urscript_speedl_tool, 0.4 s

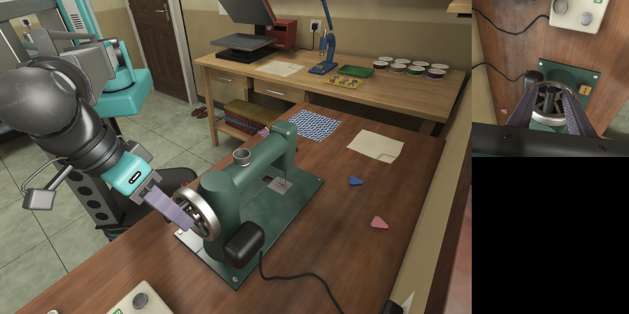R -135 353 278, 35 93 10, -74 21 64, 46. Camera 564, -5 62 78, 100 7 0

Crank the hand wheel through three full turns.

speedl(in_tool([0.000, 0.000, 0.000, 0.00, 0.00, 0.00]), a=5)
rq_move(225)
